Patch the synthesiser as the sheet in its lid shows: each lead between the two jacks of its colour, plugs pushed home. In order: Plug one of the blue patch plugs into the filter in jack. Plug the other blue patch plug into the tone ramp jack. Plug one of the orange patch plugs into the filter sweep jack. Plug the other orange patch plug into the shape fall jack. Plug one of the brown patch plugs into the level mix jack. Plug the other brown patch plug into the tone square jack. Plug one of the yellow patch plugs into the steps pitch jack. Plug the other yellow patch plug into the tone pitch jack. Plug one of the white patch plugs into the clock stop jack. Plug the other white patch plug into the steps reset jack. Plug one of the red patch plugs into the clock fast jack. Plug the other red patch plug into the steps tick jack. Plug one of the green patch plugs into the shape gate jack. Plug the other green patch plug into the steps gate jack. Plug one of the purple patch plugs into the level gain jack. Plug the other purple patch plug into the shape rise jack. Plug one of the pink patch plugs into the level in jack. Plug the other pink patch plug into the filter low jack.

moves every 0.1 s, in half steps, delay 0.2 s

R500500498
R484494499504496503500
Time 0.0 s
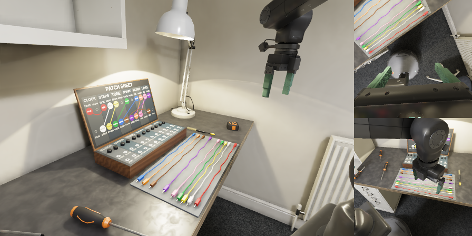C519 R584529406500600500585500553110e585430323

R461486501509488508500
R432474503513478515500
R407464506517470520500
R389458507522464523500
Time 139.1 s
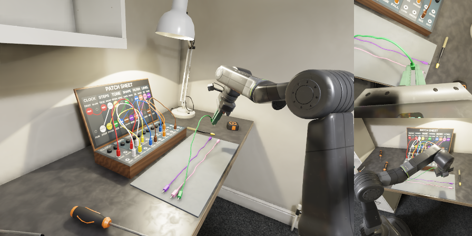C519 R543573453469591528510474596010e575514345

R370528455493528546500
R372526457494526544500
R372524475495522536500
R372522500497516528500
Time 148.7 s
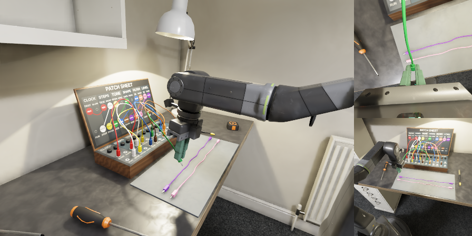C519 R503574379482598505563507577010e579506311

R453516587535492541500
R446544600532494537500
R443560605528494534500
R441560603525494529500
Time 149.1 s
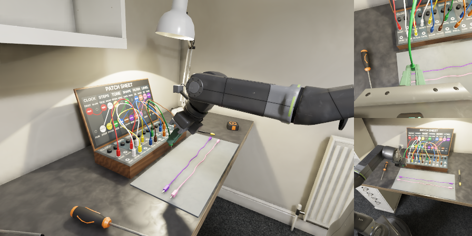C519 R495569393451583527555505583010e584506308

R435552591520496522500
R428542580513498517500
R432528556506498509500
R448516535
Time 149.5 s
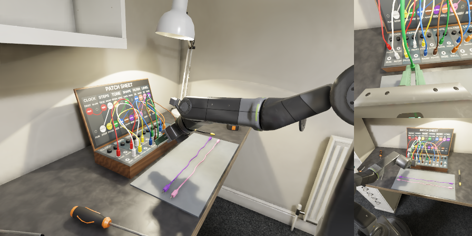C519 R482581414434565538551501586010e572508321

R471506515
R489502504
hold
hold
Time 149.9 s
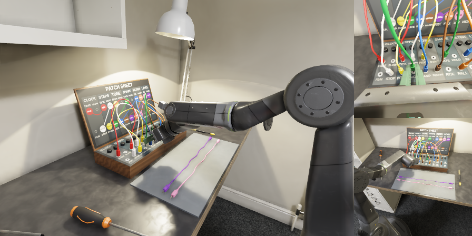C519 R471585422431561539550500587010e562512330

hold
R502506498
R504514499
R504518499
R502516500
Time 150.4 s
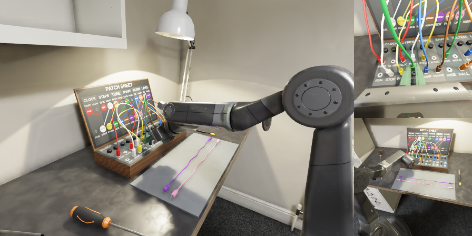C519 R471585422431561539550500587010e562512330

R500512500
hold
hold
R498514500498500498500
